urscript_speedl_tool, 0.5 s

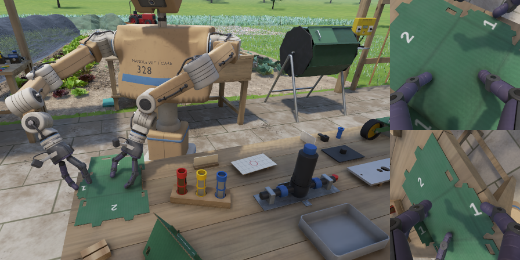R -366 513 596, 52 82 -26, -74 58 34, 74, tips 0 -44 145, 0 47 146. L -260 537 647, -37 81 -44, -76 0 65, 70, tips 0 44 145, 0 -43 145. Base. Camera 553, 1 46 89, 100 -1 0

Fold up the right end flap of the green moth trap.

speedl(in_tool([-0.003, -0.016, -0.020, 0.02, 0.00, 0.01]), a=5) # right
rq_move(137) # right
set_thumb([0.000, 0.000, 0.000]) # right
set_index([0.000, -0.008, -0.003]) # right
speedl(in_tool([0.000, 0.000, 0.000, 0.00, 0.00, 0.00]), a=5) # left
rq_move(118) # left
set_thumb([0.000, 0.000, 0.000]) # left
set_index([0.000, 0.000, 0.000]) # left
set_base([0.000, 0.000, 0.000])
